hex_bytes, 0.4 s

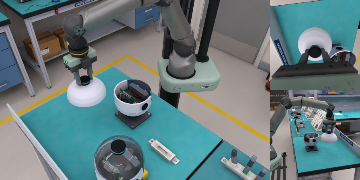R -196 577 700, 0 100 0, 72 0 69, 43. Base. Camera 799, 0 67 74, 100 0 0

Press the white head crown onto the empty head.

560B0C5F8800800800B42800800800
